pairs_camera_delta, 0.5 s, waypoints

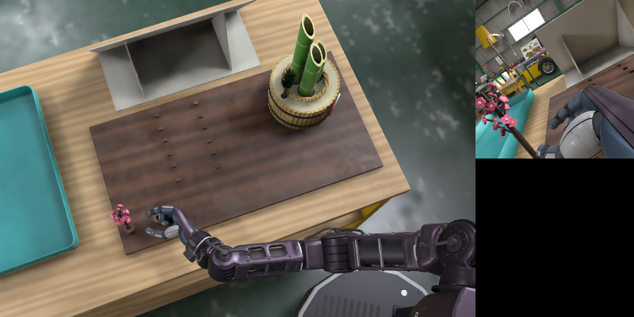R -202 148 1250, -96 8 29, 2 -95 33, 13, tips 12 21 104, 12 57 105, 6 36 62, -8 34 55, -18 33 50. Base. Camera 1354, 1 -31 -95

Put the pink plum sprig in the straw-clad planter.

position x=-35 y=-13 z=+4 rotation rx=+0.6 ry=-6.8 rz=-23.0 grip=+1 thumb thumb_x=+0 thumb_y=+0 thumb_z=+0 index index_x=+0 index_y=+0 index_z=+0 middle middle_x=+0 middle_y=+0 middle_z=+0 ring ring_x=+0 ring_y=+0 ring_z=+0 little little_x=+0 little_y=+1 little_z=+0 | base forward=+0 left=+0 turn_left=+0.0
